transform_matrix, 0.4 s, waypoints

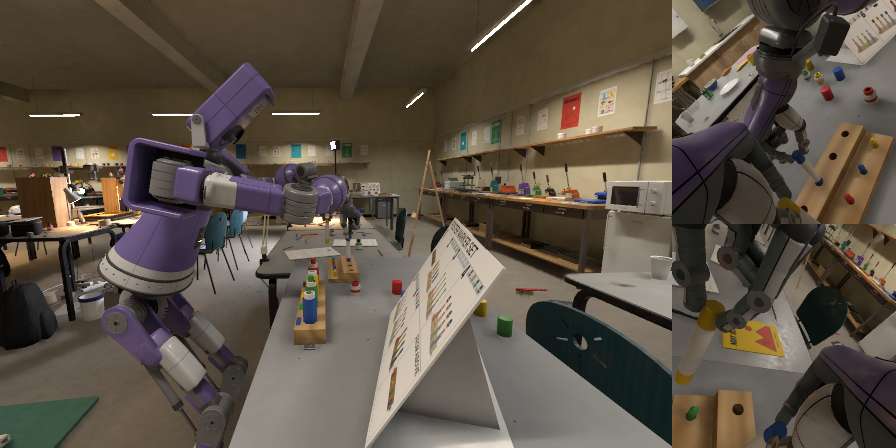R 537 188 959, 0 1 -100, 57 82 1, 4, tips 15 33 124, 16 59 125, 7 44 69, -10 40 61. L 453 259 1023, 0 0 -100, -85 52 0, 2, tips 15 -36 125, 15 -61 126, 7 -44 65, -10 -42 58. Base. Camera 432 -963 1181, 5 99 -15, 100 -5 -1
right matrix: -0.824 0.567 0.003 0.537 0.567 0.824 0.005 0.188 0.001 0.006 -1.000 0.959; gripper: 0.004; thumb: 0.015 0.033 0.124; index: 0.016 0.059 0.125; middle: 0.007 0.044 0.069; ring: -0.010 0.040 0.061
left matrix: -0.522 -0.853 0.002 0.453 -0.853 0.522 -0.004 0.259 0.003 -0.004 -1.000 1.023; gripper: 0.002; thumb: 0.015 -0.036 0.125; index: 0.015 -0.061 0.126; middle: 0.007 -0.044 0.065; ring: -0.010 -0.042 0.058
base: 0.000 0.000 0.000

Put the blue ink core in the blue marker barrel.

right matrix: -0.807 0.590 -0.002 0.533 0.590 0.807 0.006 0.128 0.005 0.004 -1.000 1.015; gripper: 0.000; thumb: 0.015 0.040 0.123; index: 0.017 0.052 0.124; middle: 0.007 0.044 0.066; ring: -0.010 0.041 0.058
left gripper: 0.000; thumb: 0.016 -0.043 0.122; index: 0.016 -0.054 0.123; middle: 0.007 -0.044 0.064; ring: -0.010 -0.041 0.058
